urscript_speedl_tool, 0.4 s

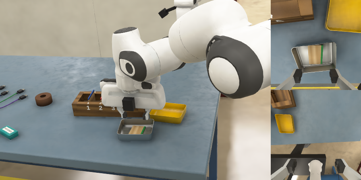R 155 417 1249, 0 100 0, 33 0 94, 80. L -59 593 995, 0 100 0, 96 0 -29, 57. Camera 665, -4 45 89, 100 10 0

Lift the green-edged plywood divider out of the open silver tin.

speedl(in_tool([0.000, 0.000, 0.000, 0.00, 0.00, 0.00]), a=5) # right
rq_move(0) # right
speedl(in_tool([0.001, -0.001, 0.010, 0.00, 0.00, 0.00]), a=5) # left
rq_move(73) # left
